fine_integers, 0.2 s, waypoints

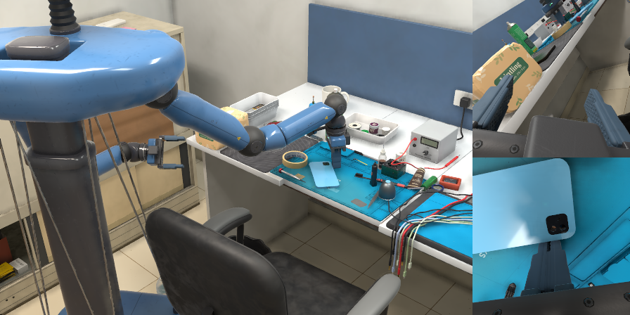R 433 -706 767, 2 -5 -100, 97 24 0, 2. L 468 -134 760, 7 -100 2, -64 -6 -77, 94. Base. Camera -1325 -737 1774, 85 19 -49, 19 -98 -4
43300,-70613,76714,19083,24379,-490,227,46808,-13414,75966,7266,-17986,18775,9380,0,0,0

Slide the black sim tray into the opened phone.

43280,-70546,76703,19088,24388,-482,613,46805,-13413,75967,7265,-17985,18776,9380,-7,-9,0
